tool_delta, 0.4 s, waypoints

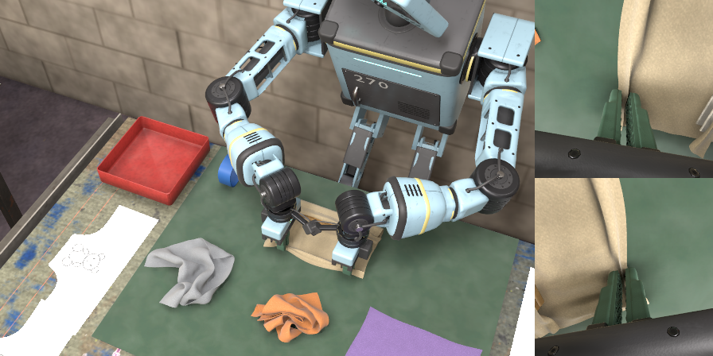R -7 1291 915, 1 100 0, -45 1 -89, 6. L 145 1291 843, 1 100 0, 44 0 90, 7. Base. Camera 2158, -3 75 66, 100 3 0

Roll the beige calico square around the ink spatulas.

R500497503501499500497 L500504504499500500497 B500500500
